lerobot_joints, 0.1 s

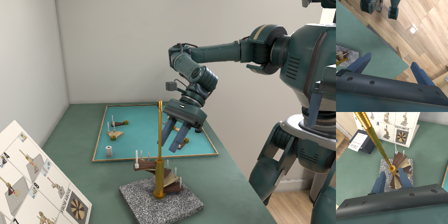R joints 80 46 -88 111 -136 69 68, 558 -157 172, 66 7 -74, 10 -100 0, 36. L joints 97 47 -74 117 -76 106 -107, 379 174 292, 0 0 -100, 0 100 0, 110. Torso joints 363. Base. Camera 936 307 504, -59 -72 -37, -78 62 2
{"right_j1.pos": 80.4, "right_j2.pos": 45.5, "right_j3.pos": -87.9, "right_j4.pos": 111.2, "right_j5.pos": -136.3, "right_j6.pos": 68.9, "right_j7.pos": 68.3, "right_grip.pos": 32, "left_j1.pos": 97.2, "left_j2.pos": 46.7, "left_j3.pos": -74.4, "left_j4.pos": 116.6, "left_j5.pos": -75.9, "left_j6.pos": 106.1, "left_j7.pos": -107.4, "left_grip.pos": 100, "t1.pos": 363.1, "forward.pos": 0.0, "left.pos": 0.0, "turn_left.pos": 0.0}

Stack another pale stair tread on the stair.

{"right_j1.pos": 83.6, "right_j2.pos": 53.8, "right_j3.pos": -87.7, "right_j4.pos": 117.2, "right_j5.pos": -127.6, "right_j6.pos": 64.2, "right_j7.pos": 56.9, "right_grip.pos": 32, "left_j1.pos": 96.9, "left_j2.pos": 46.8, "left_j3.pos": -74.6, "left_j4.pos": 116.8, "left_j5.pos": -76.2, "left_j6.pos": 105.9, "left_j7.pos": -107.3, "left_grip.pos": 100, "t1.pos": 365.4, "forward.pos": 0.2, "left.pos": 0.0, "turn_left.pos": 0.0}
